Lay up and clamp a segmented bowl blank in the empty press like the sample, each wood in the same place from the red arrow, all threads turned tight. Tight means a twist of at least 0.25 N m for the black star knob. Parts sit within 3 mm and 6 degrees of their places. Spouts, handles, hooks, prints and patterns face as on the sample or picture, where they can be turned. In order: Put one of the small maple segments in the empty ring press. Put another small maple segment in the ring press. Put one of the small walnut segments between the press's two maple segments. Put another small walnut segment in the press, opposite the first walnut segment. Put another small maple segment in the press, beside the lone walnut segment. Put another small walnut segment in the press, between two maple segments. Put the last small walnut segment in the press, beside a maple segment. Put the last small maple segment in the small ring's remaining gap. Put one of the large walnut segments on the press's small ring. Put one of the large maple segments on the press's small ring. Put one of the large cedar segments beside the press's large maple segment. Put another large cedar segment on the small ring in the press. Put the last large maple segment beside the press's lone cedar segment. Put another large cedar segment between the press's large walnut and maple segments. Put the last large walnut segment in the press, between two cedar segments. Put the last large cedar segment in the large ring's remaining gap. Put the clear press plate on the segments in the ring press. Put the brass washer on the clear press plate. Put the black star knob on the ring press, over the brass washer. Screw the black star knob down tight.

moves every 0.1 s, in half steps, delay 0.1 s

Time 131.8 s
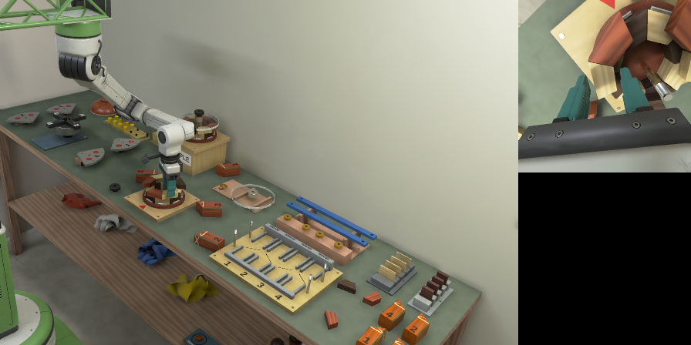C528 R438759680500600500456500590044e387705746

R500424500e549440530
R502430499e552432530
R502444499e539446520
R500462500e527460515
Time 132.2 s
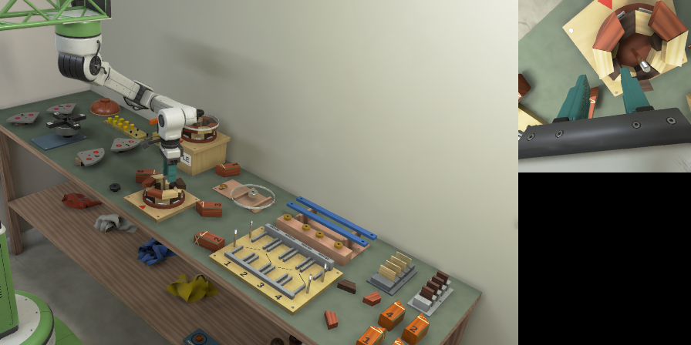C528 R438743680500600500456500590044e396694752

R497482500e515476509
R500492500
hold
R500500500
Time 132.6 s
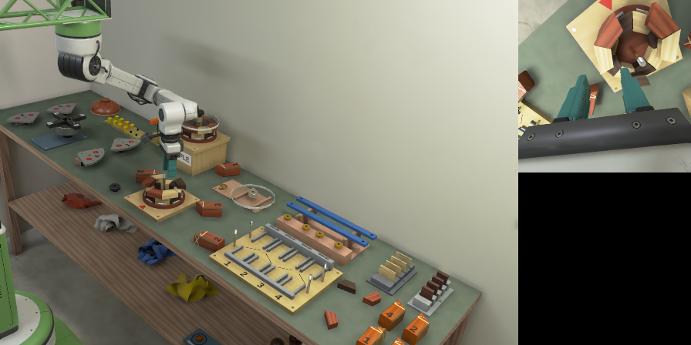C528 R438740680500600500456500590044e400689754

hold
B500499500
R500500500 B500494500
B501487501
B501481502
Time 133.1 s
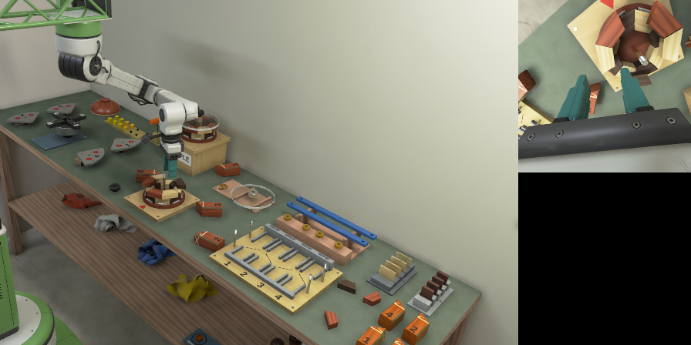C528 R439740679500600500456500590044e401689753

B501475502
B502469502
B503464502
B503458503
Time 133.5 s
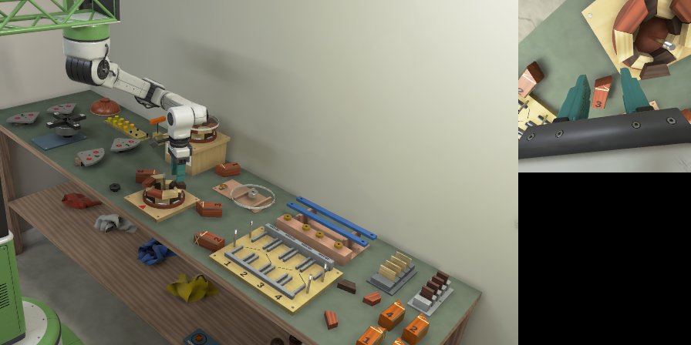C528 R448740672500600500455500589044e408689746

B503453503
B503449503
B503446504
B503443504
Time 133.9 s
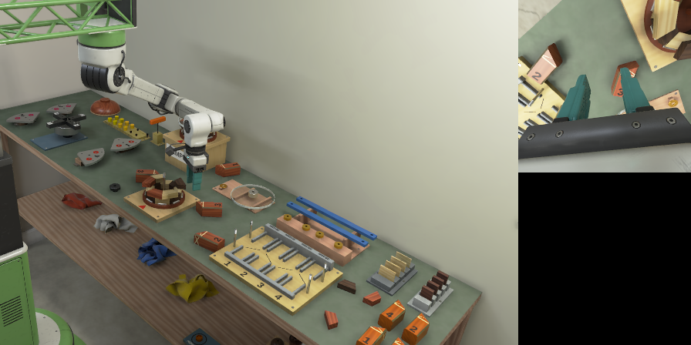C528 R464740659500600500454500589044e423689734

B504440504
B504438504
B504437504
B504437504
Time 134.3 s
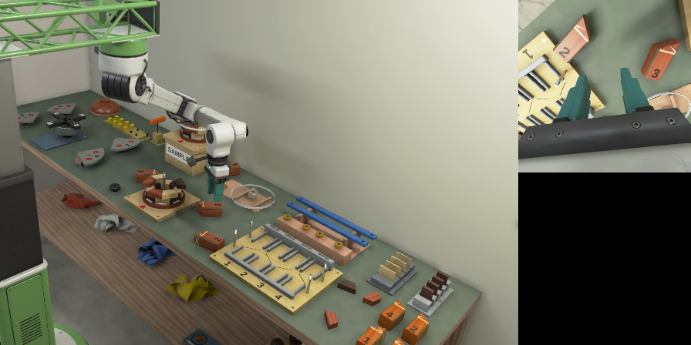C528 R482740646500600500453500588044e442689718

B504437505
B504437504
B504439504
B503441504
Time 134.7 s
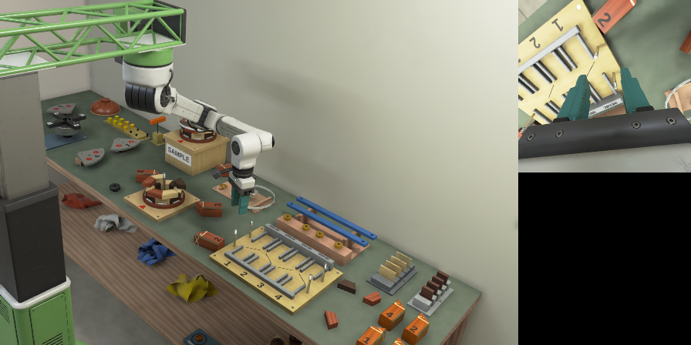C528 R506740627500600500452500588044e462689701

B503444504
B503447504
B503451503
B503456503
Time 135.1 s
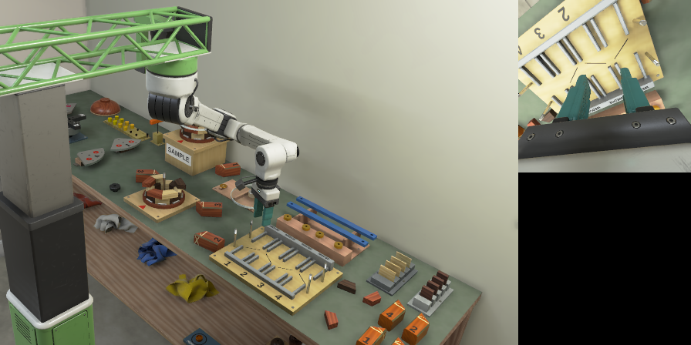C528 R524740614500600500451500587044e481689686

B503461503
B502466502
B501471501
B501478501
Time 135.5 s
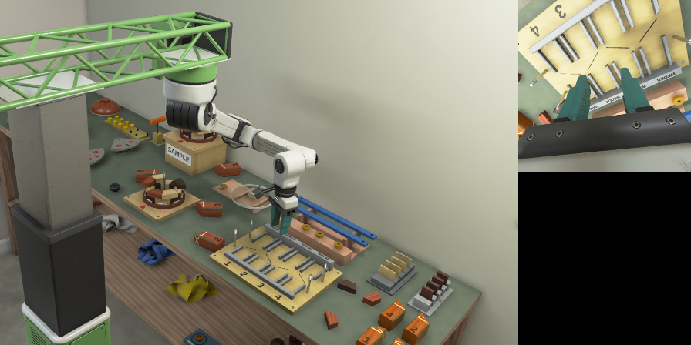C528 R537740604500600500450500587044e494689676

B501484501
B501490501
hold
hold
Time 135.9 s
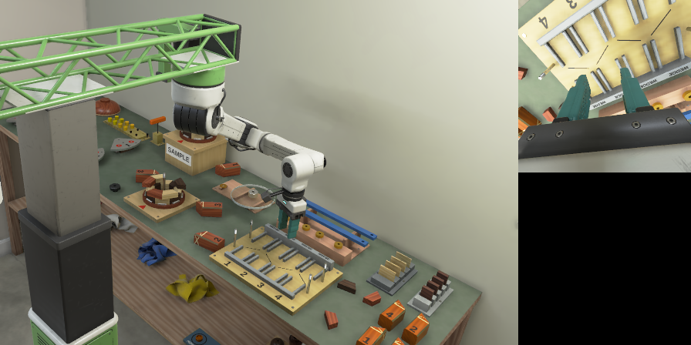C528 R542740601500600500450500587044e500689672

hold
hold
R513490494
R528482488
